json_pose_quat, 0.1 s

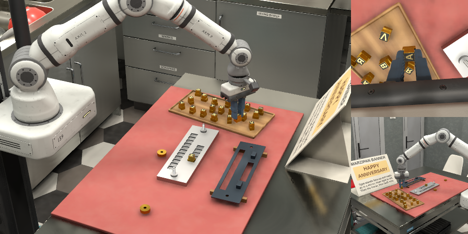R 636 314 949, 1 0 -100, -53 -85 0, 15. Base. Camera 1153 -1273 1982, -36 77 -53, 91 41 -2
{"arm": {"position": [0.636, 0.314, 0.949], "rotation": [0.000, 0.961, -0.278, 0.005], "gripper": 0.015}, "base": [0.000, 0.000, 0.000]}

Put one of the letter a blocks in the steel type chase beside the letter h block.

{"arm": {"position": [0.626, 0.283, 0.963], "rotation": [0.001, 0.939, -0.344, 0.004], "gripper": 0.011}}
